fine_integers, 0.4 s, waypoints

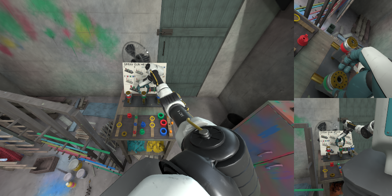R 561 -440 962, 0 0 -100, 65 76 0, 42, tips 15 19 124, 23 75 125, 6 76 126, -10 41 65, -22 39 59. Base. Head -40 45. Camera 56 -57 1538, 54 -45 -71, -64 -77 0
56104,-43984,96197,-10868,-29442,58,4184,1464,1861,12398,2344,7537,12547,636,7555,12554,-980,4081,6493,-2159,3900,5915,0,0,0,-6931,7904

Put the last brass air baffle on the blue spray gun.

56012,-43855,96659,-10798,-29457,53,4146,1472,1872,12399,2327,7569,12545,656,7592,12551,-980,3981,6593,-2131,3911,5878,-1,2,1,-6925,7904
